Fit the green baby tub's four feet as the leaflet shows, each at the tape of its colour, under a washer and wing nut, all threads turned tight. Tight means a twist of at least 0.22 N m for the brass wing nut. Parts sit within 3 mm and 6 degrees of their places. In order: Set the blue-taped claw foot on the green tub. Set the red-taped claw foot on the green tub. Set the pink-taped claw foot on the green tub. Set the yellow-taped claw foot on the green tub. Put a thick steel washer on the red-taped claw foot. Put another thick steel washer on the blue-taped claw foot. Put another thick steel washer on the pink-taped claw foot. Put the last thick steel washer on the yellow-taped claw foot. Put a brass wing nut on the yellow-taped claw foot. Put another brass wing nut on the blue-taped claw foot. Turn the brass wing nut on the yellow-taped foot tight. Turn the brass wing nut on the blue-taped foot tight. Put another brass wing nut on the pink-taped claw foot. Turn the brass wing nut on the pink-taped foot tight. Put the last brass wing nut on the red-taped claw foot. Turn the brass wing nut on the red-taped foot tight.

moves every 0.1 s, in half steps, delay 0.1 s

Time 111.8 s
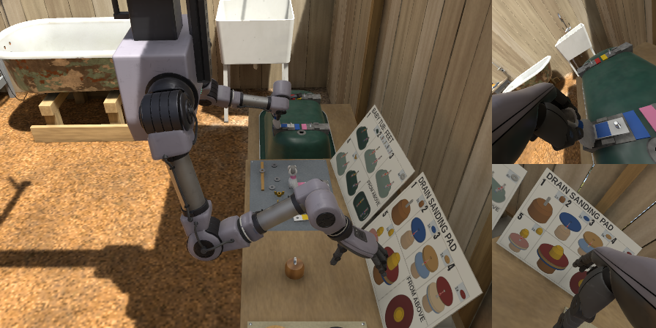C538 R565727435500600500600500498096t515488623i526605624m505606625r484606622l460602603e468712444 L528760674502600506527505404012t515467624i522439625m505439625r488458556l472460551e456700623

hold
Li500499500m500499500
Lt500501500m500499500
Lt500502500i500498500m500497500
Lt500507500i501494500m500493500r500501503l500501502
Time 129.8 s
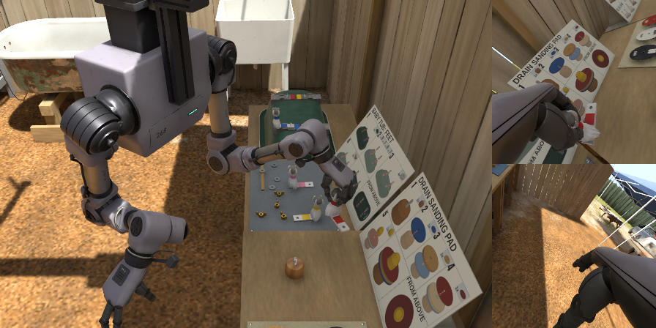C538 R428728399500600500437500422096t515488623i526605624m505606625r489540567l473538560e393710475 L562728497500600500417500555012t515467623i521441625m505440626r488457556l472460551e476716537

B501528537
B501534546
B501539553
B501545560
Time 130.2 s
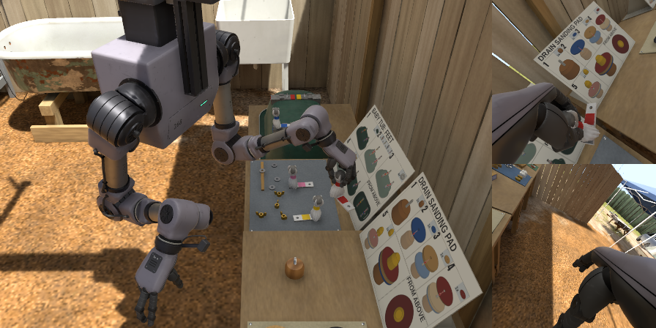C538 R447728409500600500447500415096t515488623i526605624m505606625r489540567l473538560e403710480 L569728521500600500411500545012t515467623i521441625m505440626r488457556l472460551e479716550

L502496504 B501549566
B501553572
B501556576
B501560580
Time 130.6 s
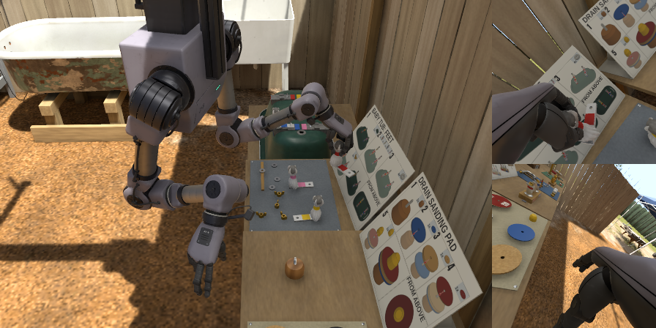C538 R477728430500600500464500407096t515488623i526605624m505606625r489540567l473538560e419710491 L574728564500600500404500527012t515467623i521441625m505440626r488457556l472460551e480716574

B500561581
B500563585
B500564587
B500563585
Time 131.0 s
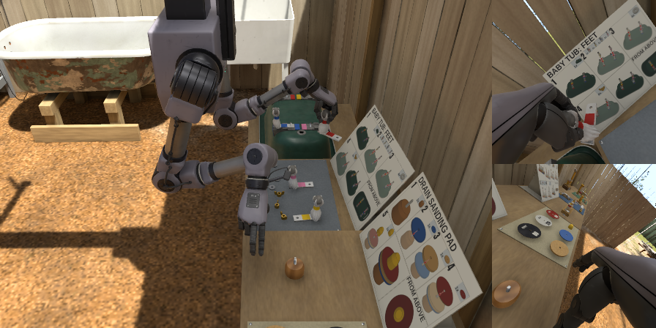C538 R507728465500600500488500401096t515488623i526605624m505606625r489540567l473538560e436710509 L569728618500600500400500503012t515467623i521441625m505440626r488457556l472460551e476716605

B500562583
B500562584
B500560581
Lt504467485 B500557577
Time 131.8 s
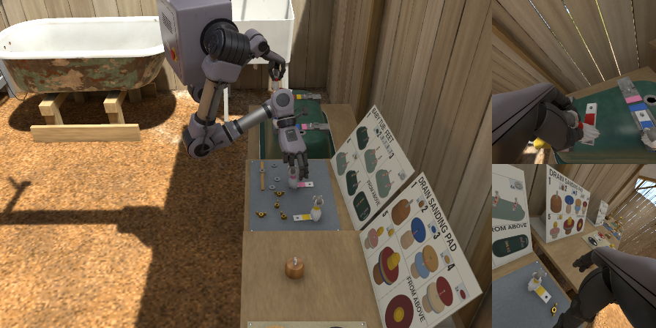C538 R537728543500600500532500405096t515488623i526605624m505606625r489540567l473538560e454710553 L526728708500600500409500459012t515467623i521441625m505440626r488457556l472460551e447716656

B501536548
B501529540
B502523532
B502517524
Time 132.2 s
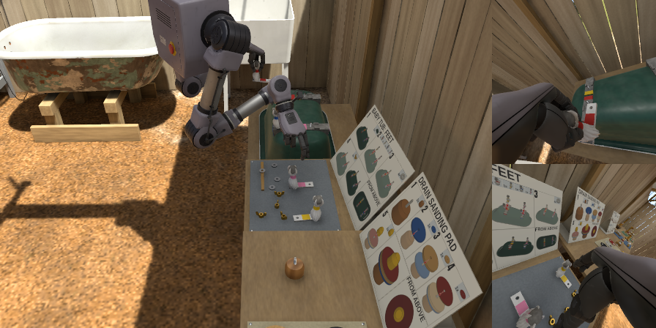C538 R538728568500600500545500411096t515488623i526605624m505606625r489540567l473538560e455710567 L505728730500600500415500447012t515467623i521441625m505440626r488457556l472460551e433716669

B501511514
B500505506
hold
hold
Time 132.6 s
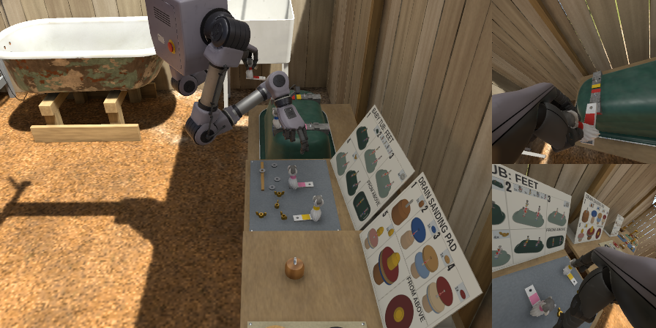C538 R538728575500600500548500412096t515488623i526605624m505606625r489540567l473538560e455710572 L499728736500600500417500444012t515467623i521441625m505440626r488457556l472460551e428716673

hold
hold
Lm500522487
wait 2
R500514500t500503501i500497501m500497500
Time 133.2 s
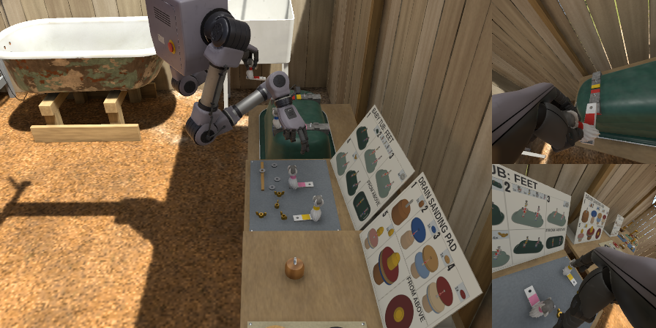C538 R538728574500600500548500412096t515488623i526605624m505606625r489540567l473538560e455710572 L500728736500600500417500444012t515467623i521441625m505440626r488457556l472460551e429716673

R500528500t500507501i499493501m500493500
R499546502t500510501i499490501m500490500
R501560503t500511501i499490500m500489500
R499564502t500510500i499490500m500489500
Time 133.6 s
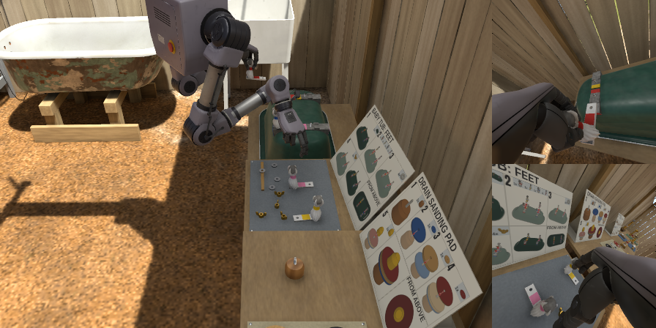C538 R538733575500600500548500412089t515494624i525598626m505600625r489540567l473538560e453709571 L500728736500600500417500444012t515467623i521441625m505440626r488457556l472460551e429716673

R500558500t500511500i499490500m500489500
R500546500t500511500i499489500m500489500
R500532500t500504500i500499500m500498500
R499516502t501516499i500494500m500493499r500500498l500500498
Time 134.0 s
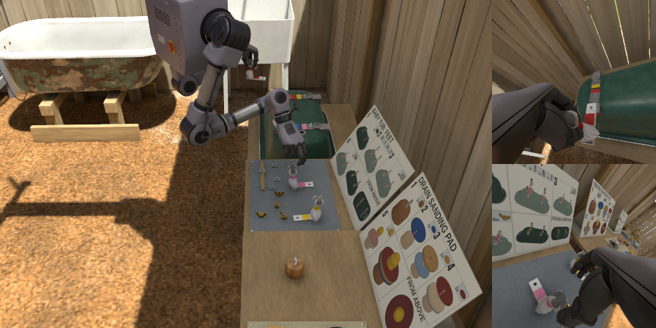C538 R538745575500600500548500412063t515507624i524585626m505586625r489540567l473538560e451708568 L499728736500600500417500444012t515467624i521441625m505440626r488457556l472460551e429716673

Rt500501500i500499500m500498500r500500499l500500499
Rt500502500i500496500m500496500l500500501
Rt500507499i500496499m500495499l500500501
R500502500t500499500i500498500m500499500r500500501
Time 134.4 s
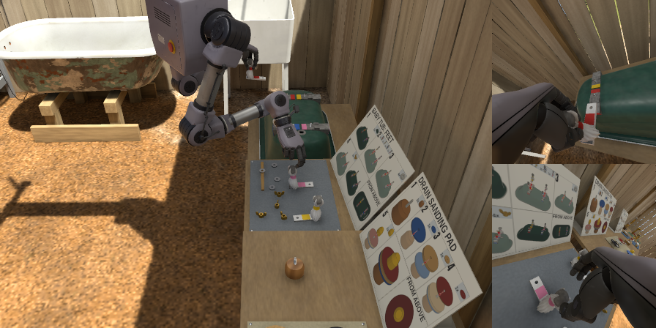C538 R538747575500600500548500412053t515514625i524582626m505582625r489540565l473538559e450708568 L499728736500600500417500444012t515467624i521441625m505440626r488457556l472460551e429716673

R502514501500502500500
R502530501i500501500
R502544501
R502554501
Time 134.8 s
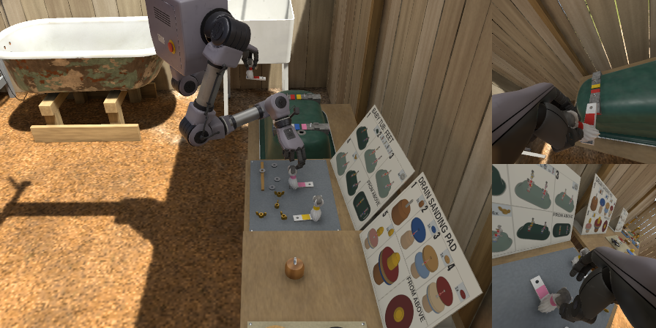C538 R538750575500600500547500412051t515514624i523580626m505581625r489540566l473538560e450708567 L500728736500600500417500444012t515467624i521441625m505440626r488457556l472460551e429716673

R500556500
R502554501
R499544502
R499532502
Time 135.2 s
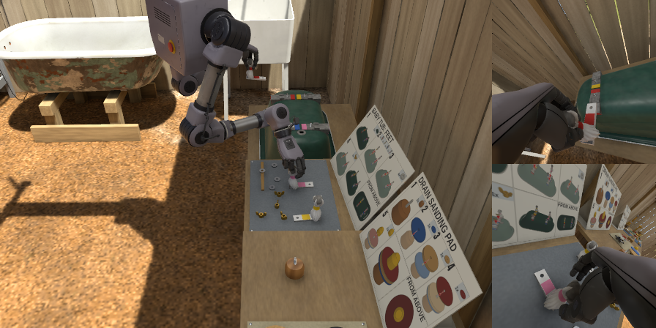C538 R538762575500600500547500412052t515513625i524580625m505581625r489540566l473538560e451708566 L499728736500600500417500444012t515467624i521441625m505440626r488457556l472460551e429716673

R500518500
hold
hold
hold
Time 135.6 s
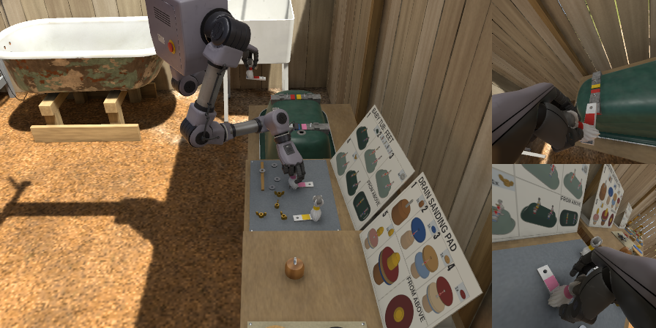C538 R539766575500600500547500412052t515513625i524580625m505581625r489540566l473538560e451708566 L500728736500600500417500444012t515467624i521441625m505440626r488457556l472460551e429716673

Rt500502500i500498500m500499500
Rt500506500i500495500m500495500
hold
Ri500495500m500495500
Rt500504500i500495500m500495500
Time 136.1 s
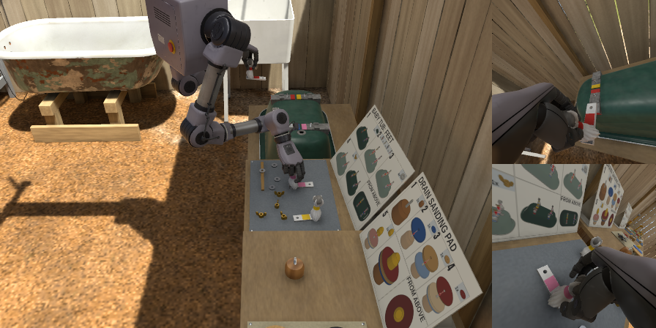C538 R538766575500600500547500412043t515518625i523576625m505576625r489540566l473538560e451708566 L499728736500600500417500444012t515467624i521441625m505440626r488457556l472460551e429716673

Rt500504500i500495500m500495500 Lt505468486
Rt500504500i500496500m500495500
Rt500504500i500495500m500495500
Rt500504500i500496500m500495500
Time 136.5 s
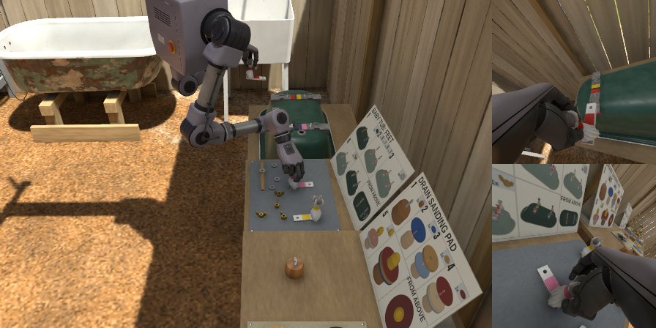C538 R538766575500600500547500412033t515522625i523570625m505570625r489540566l473538560e451708566 L499728736500600500417500444012t515468624i521442625m505441626r488457556l472460551e429716673

Rt500505500i500496500m500495500
Rt500505500i500495500m500495500
Rt500505500m500495500
Rt500505500i500495500m500495500
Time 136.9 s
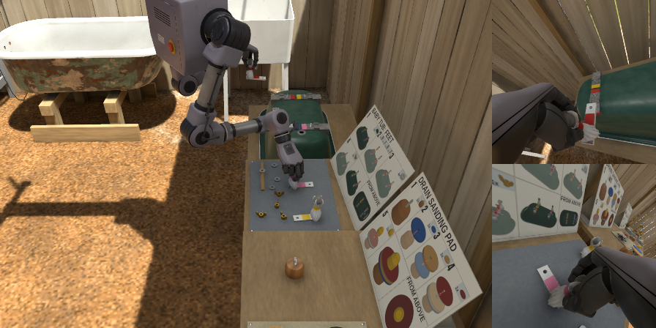C538 R538766575500600500547500412022t516527625i522565625m505564625r489540566l473538560e451708566 L499728736500600500417500444012t515468624i521442625m505441626r488457556l472460551e429716673

Rt499500500i500495500m500495500
Ri500495500m500495500
Ri500495500m500495500
Ri499495500m500501500
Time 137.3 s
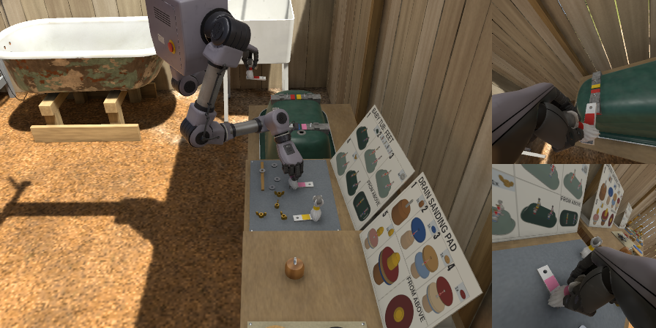C538 R539766575500600500547500412017t515527625i522560625m505559626r489540566l473538560e451708566 L500728736500600500417500444012t515468624i521442625m505441626r488457556l472460551e429716673

Rt501517496i500494498m500494497r500500499l500500499
Rt503531488i499488494m500488493r500500497l500500497
Rt504533487i499487494m500486493
Rt503528489m500487494r500500497
Rm500486493r500500497l500500498
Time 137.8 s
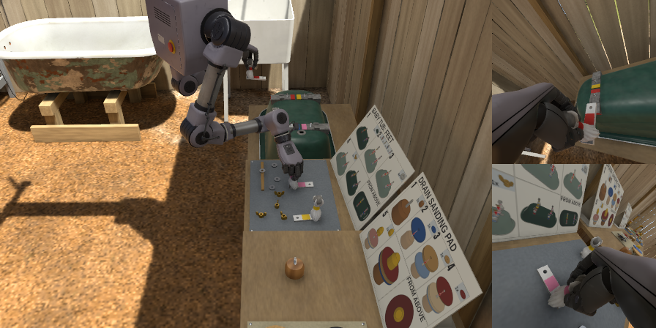C538 R538766575500600500547500412013t515531624i521558625m505559625r489540564l473538557e451708566 L499728736500600500417500444012t515468624i521442625m505441626r488457556l472460551e429716673

Rt503526490l500500498
Rr500500497l500500498
Rr500500497l500500498
R501498503
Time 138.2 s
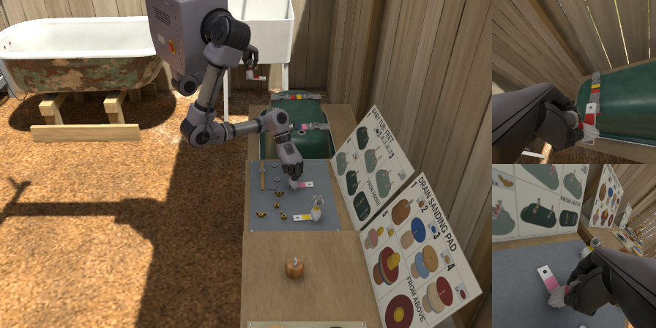C538 R538766575500600500547500412013t515531624i521558625m505559625r489540561l473538555e451708566 L500728736500600500417500444012t515468624i521442625m505441626r488457556l472460551e429716673

R501484503r500501497l500501498
R502466501t503528489i499486494m500485492l500501498
R502440501t504531486i499484493m500483491
R503414499t505534484i499482492m500482490r500501499l500501499
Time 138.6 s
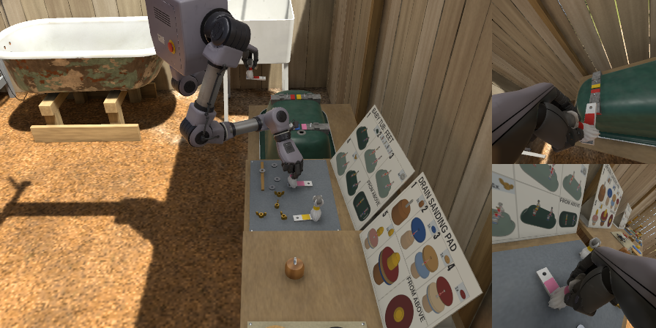C538 R538763575500600500547500412013t515531624i521559625m505559625r488541557l473538553e451708566 L499728736500600500417500444012t515468624i521442625m505441626r488457556l472460551e429716673

R502396501t505536483i498481492m500481490l500501499
R506392502500496500500m500480489r500501499
R525408512500478500500r500501499l500501499
R546426521500460500500
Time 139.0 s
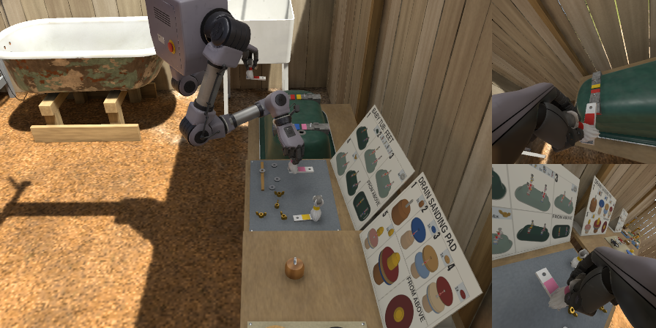C538 R539744575500600500548500412012t514532624i521559625m505559625r488542556l472540551e451708568 L499728736500600500417500444012t515468624i521442625m505441626r488457556l472460551e429716673

R560458533500446500500
R563480540500438500500
R556490550500434500500
R546490560501434498500
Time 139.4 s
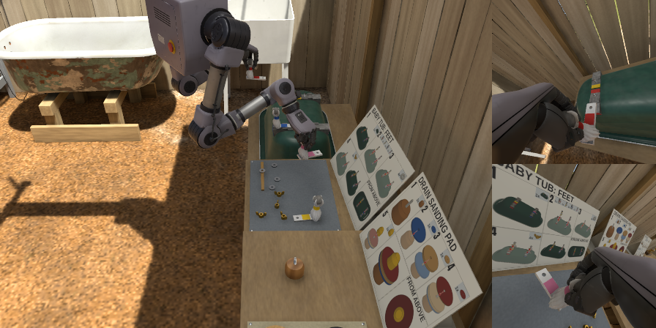C538 R549734581499600500576500435012t514532624i521558625m505559625r488543555l472540551e459711568 L499728736500600500417500444012t515468624i521442625m505441626r488457556l472460551e429716673

R540492570501434498500
R536492575501432498500
R535492574501432498500
R534490576501432498500
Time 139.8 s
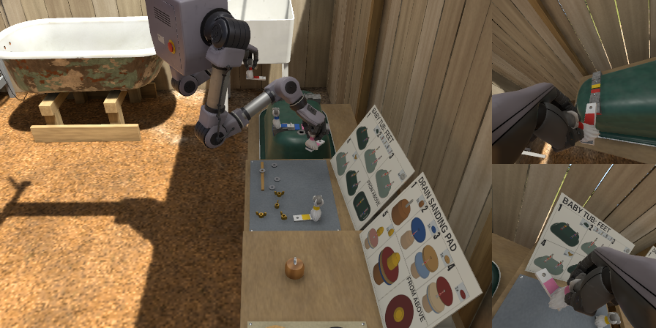C538 R558733594499600499597500477012t514532624i521559625m505559625r488543555l472540551e464713572 L499728736500600500417500444012t515468624i521442625m505441626r488457556l472460551e429716673

R529492575503434499500 Lt503468486m500522486
R521492577503434499500
R510490574502434501500
R505490575502434501500t507535484i498480491
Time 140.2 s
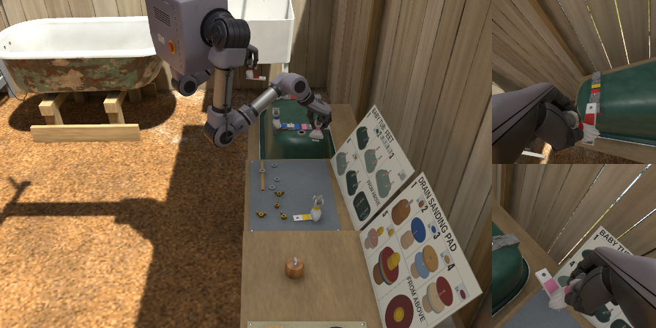C538 R564732609500600499597500524012t514532624i521559625m505559625r488543555l472540551e472715575 L499728736500600500417500444012t515468624i521442625m505441625r488457556l472460551e429716673

R506492577503432499500
R512492575503432499500
R521492577502434501500
R530490578502434501500
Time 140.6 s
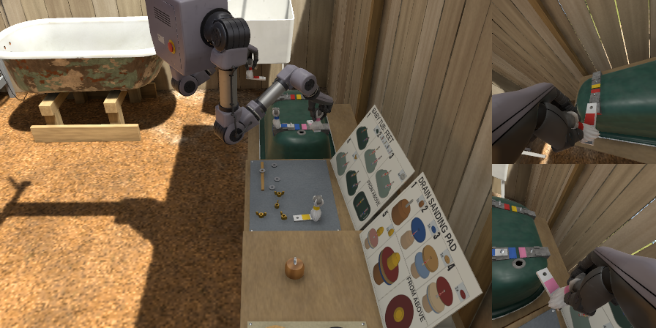C538 R565731625500600499575500566012t515532624i521559625m505559625r488543555l472540551e481716580 L499728736500600500417500444012t514468624i521442625m505441625r488457556l472460551e429716673

R532490577502434501500
R534490576502432501500
R532490577502434501500
R535490581502434501500
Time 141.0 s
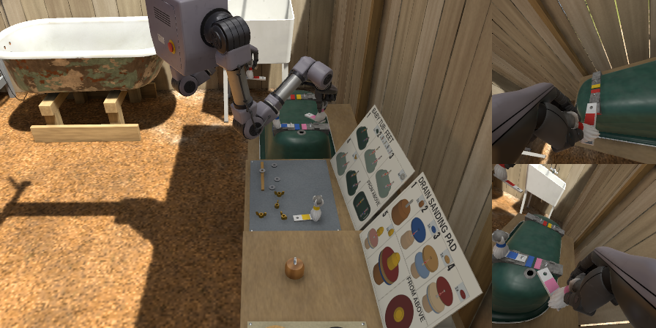C538 R571730640500600499536501593012t516532624i521559625m505559625r488543555l472540551e499714588 L499728736500600500417500444012t514468624i521442625m505441625r488457556l472460551e429716673

R535490591502434501500
R533490594502436501500 Lt505467485
R532490596502440501500
R527490588502450501500
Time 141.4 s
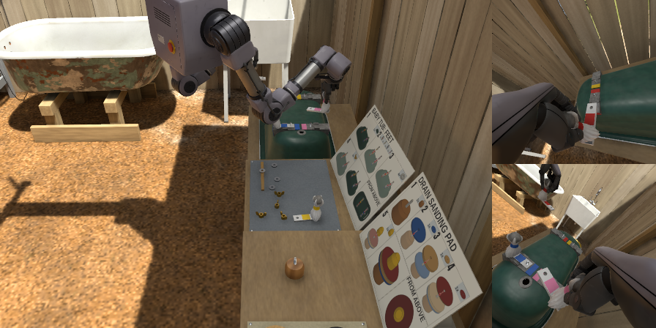C538 R579729658500600499489501599012t516532624i521559625m505559625r488543555l472540551e516707603 L499728736500600500417500444012t514468624i521442625m505441625r488457556l472460551e429716672

R519490566503462499500t504535484
R513492542501476498500
R505496521500488500500
hold
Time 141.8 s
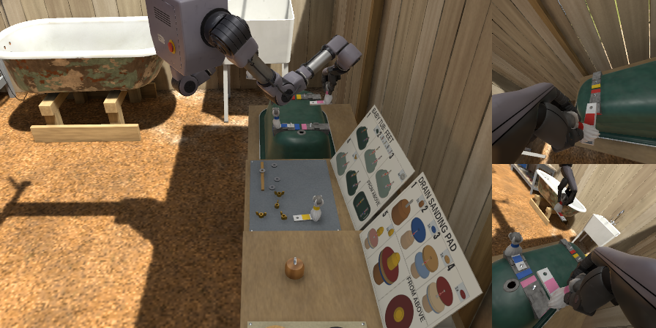C538 R583728672500600500461500592012t515532624i521559625m505559625r488543555l472540551e526696616 L499728736500600500417500444012t515468624i521442625m505441625r488457556l472460551e429716673

hold
hold
hold
hold
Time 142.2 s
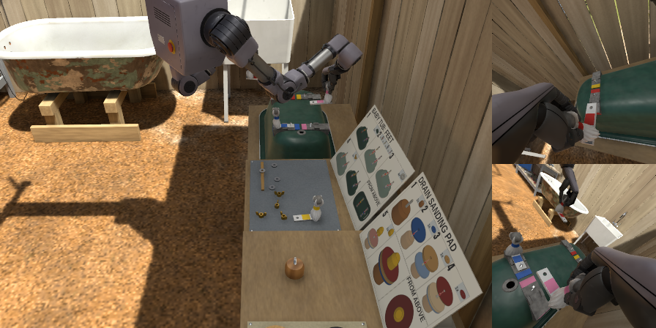C538 R583728673500600500459500591012t515532624i521558625m505559625r488543555l472540551e527695617 L499728736500600500417500444012t515468624i521442625m505441625r488457556l472460551e429716673

hold
R504496501
hold
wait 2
R502506501504498505500 L519500508501500498500
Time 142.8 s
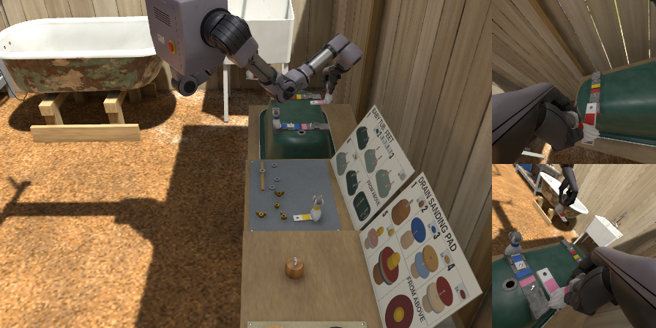C538 R583728673500600500459500591012t515532624i521558625m505559625r488543555l472540551e527695616 L499728736500600500417500444012t515468624i521442625m505441625r488457556l472460551e429716673

R504520501508498510500 L538504516501500496500
R506548499509496511500 L563508528500500493500
R504572501508496510500 L581510537502500489500
R502584501504498508500 L594514544503500488500
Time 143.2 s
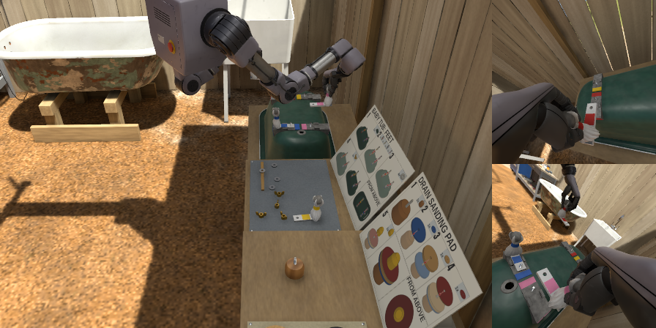C538 R584733673494600504458494590012t515532624i521558625m505559625r488543555l472540551e529695614 L506729738502600500417502444012t515468624i521442625m505441625r488457556l472460551e433715675

R502576501 L596520540503500488500
R502556501 L580542535502500489500
R500538500 L560568526503500492500
R500518500 L532582514
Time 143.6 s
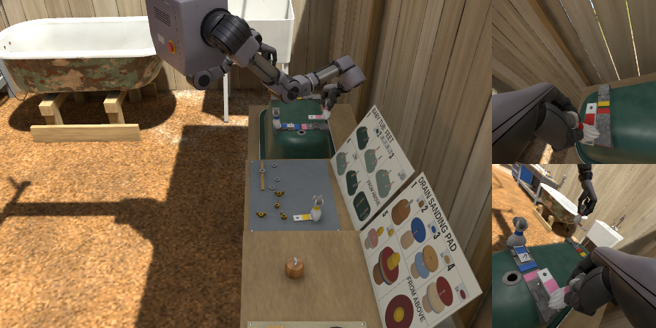C538 R584749673491599506457491590012t515532624i521558625m505559625r488543555l472540551e531694613 L525735747509600501417508444012t515468624i521442625m505441625r488457556l472460551e444713681

R502504501 L512578503
L502562501
R502496501 L500542500
L502518501
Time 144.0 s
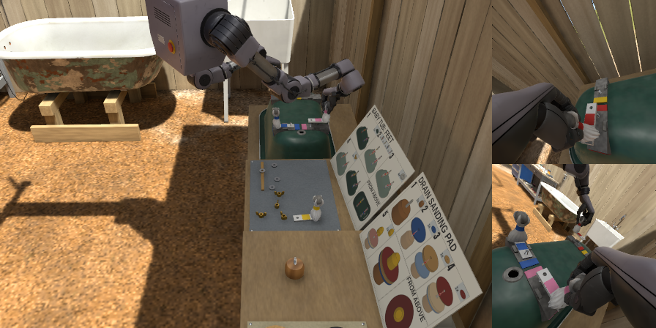C538 R584752673491599506457491590012t515532624i521558625m505559625r488543555l472540551e532694614 L529752748511599502418510444012t515468624i521442625m505441625r488457556l472460551e444713681

hold
hold
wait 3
L504496501
hold
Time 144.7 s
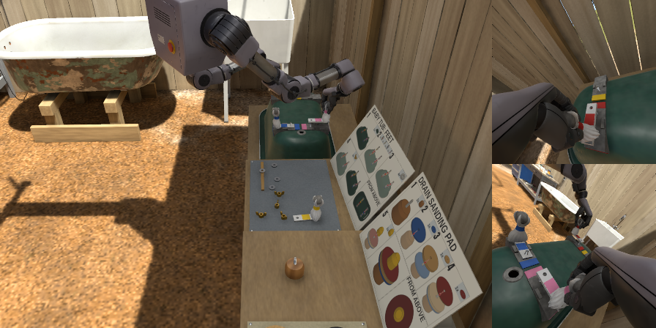C538 R584752673491599506457491590012t515532624i521558625m505559625r488543555l472540551e532694613 L529754748511599502418510444012t515468624i521442625m505441625r488457556l472460551e444713681

hold
hold
Rt504534484m500480488
hold
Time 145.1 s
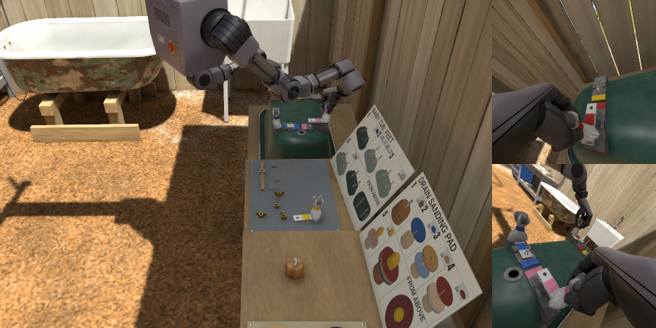C538 R584752673491599506457491590012t515532624i521558625m505559625r488543555l472540551e532694613 L530754748511599502418510444012t515468624i521442625m505441625r488457556l472460551e444713681

hold
R501502503 L500502500
R498508503 L500508500
R498510503 L500510500
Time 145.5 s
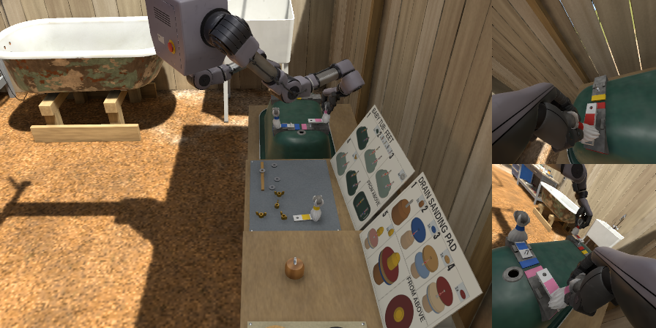C538 R583753673491599506457491590012t515532624i521558625m505559625r488543555l472540551e532694614 L529755748511599502418510444012t515468624i521442625m505441625r488457556l472460551e444713681

R501508503 L500508500
R503506502 L502506501
R502504501 L502506501
hold
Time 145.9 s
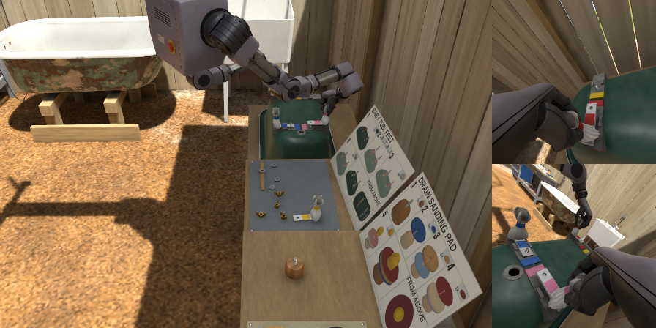C538 R583756673491599506457491590012t515532624i521558625m505559625r488543555l472540551e532693614 L529758748511599502418510444012t515468624i521442625m505441625r488457556l472460551e444713680

hold
Lt506467486
hold
hold
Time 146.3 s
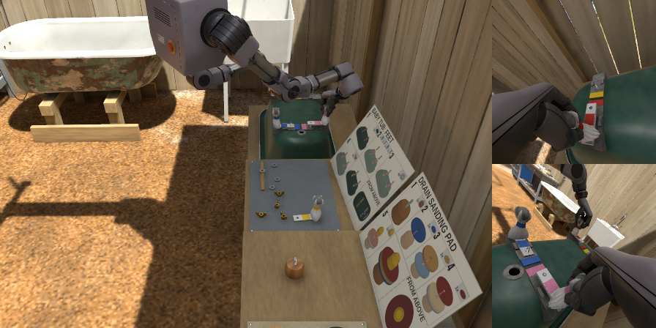C538 R583756673491599506457491590012t515532624i521558625m505559625r488543555l472540551e532693614 L529758748511599502418510444012t515468624i521442625m505441625r488457556l472460551e444713681

R502502501 L502502501
R502508501 L502506501
R502510501 L502508501
R503508502 L501508503
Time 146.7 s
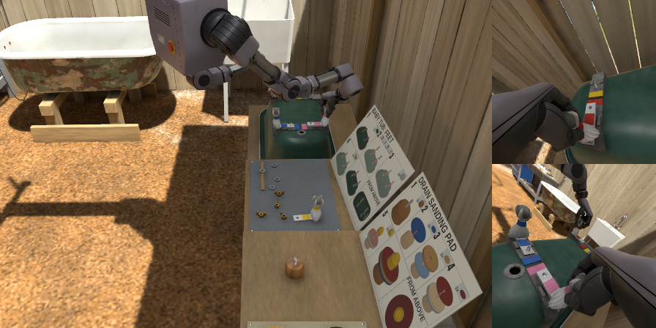C538 R583758673491599506457491590012t515532624i521558625m505559625r488543555l472540551e532693614 L529759748511599502418510444012t516468624i521442625m505441625r488457556l472460551e444713681

R502506501 L501508503
R502504501 L502506501
R502502501 L502502501
hold
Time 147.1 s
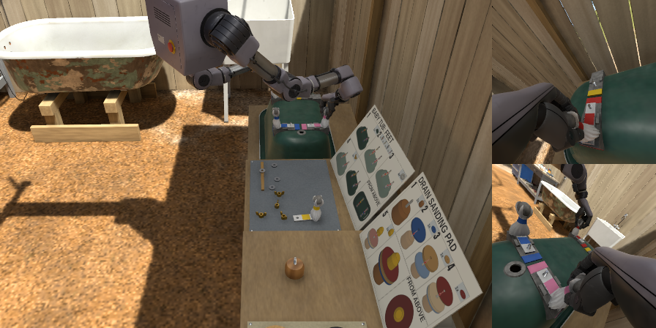C538 R583759673491599506457491590012t515532624i521558625m505559625r488543555l472540551e533692614 L529762748511599502418510444012t516468624i521442625m505441625r488457556l472460551e444713681

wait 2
R502502501t502518494i499489496m500489495 L500502500t502482494i499510496m500511494
Rt501500500i500499500m500499500 Lt500501500i500501500m500501500
Rt500499500i500501500m500501500 Li500499500m500499500
Lt500501500
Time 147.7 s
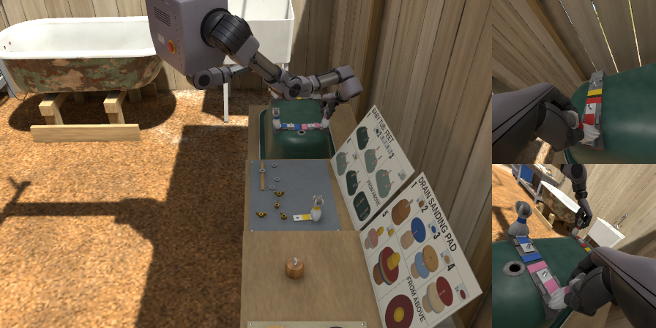C538 R583760673491599506457491590013t515531624i521559625m505559625r488543555l472540551e533692615 L530762748511599502418510444013t516469624i521441625m505441625r488457556l472460551e444713681

Rt499500500i500501500m500501500 Li500499500m500499500
Rm500501500 L500500500t500501500
Rt500496500i500505500m500506500r500500501 Lt500504500i500495500m500495500
Rt500493499i501510499m500511499r500498505l500499504 Lt500508500i501490499m500490499r500502505l500501504
Rt500490500i501512500m500512500r500497506l501497505 Lt499510500i501487499m500488499r500501505l501503505
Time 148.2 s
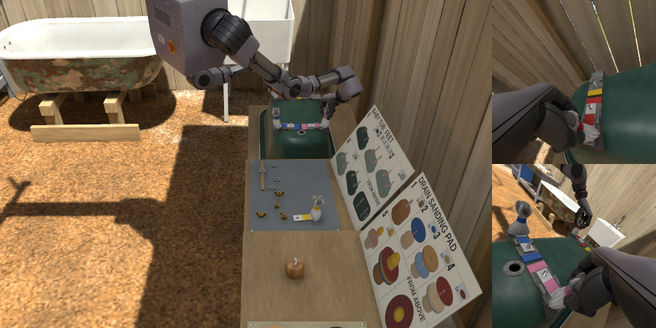C538 R583760673491599506457491590021t515527624i522563626m505563625r488543556l472540551e533692615 L530762748511599502418510444021t516473624i522438626m505437626r488457556l472460551e444713681

Rt500490500i501512500m500511500r500497507l501498506 Lt499510500i501488500m500488500r500500506l501502506
Rt500490500i501511500m500510500r500499506l500499505 Lt500510500i501489500m500490500r500501505l500501505
Lt500506500m500493500r500501505
Rl500500502 Ll500500502
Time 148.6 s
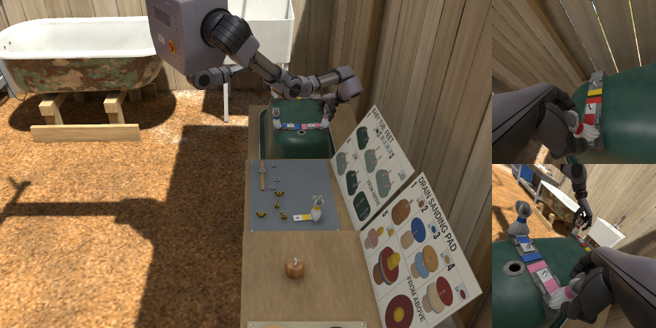C538 R583760673491599506457491590047t515515624i523578625m505578625r489540564l473538558e533692615 L530762748511599502418510444047t515485624i523423625m505423625r489459563l473462558e444713681

Rm500502500r500500501 Lt500501500l500500501
Rl500500501
hold
R500490500 L500490500
R500474500 L500474500
R500450500 L500450500
